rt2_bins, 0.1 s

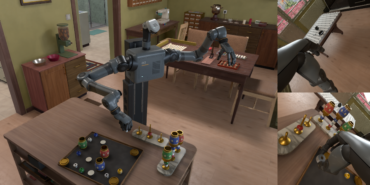R 450 -379 136, 0 0 -100, 79 61 -1, 6, tips 16 32 123, 25 64 124, 6 44 64, -13 42 57. L 422 462 445, 0 0 -100, -100 0 0, 96, tips 17 13 122, 29 -106 123, 6 -107 125, -18 -107 121. Camera 1441 -857 1020, -76 43 -49, 49 87 2

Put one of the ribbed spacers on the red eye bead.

0 132 145 133 128 129 134 255 128 128 128 128 128 128 128 128 128 128 128 128 128 128 128 128 128 128 0 128 128 128 128 128 128 128 128 128 128 128 128
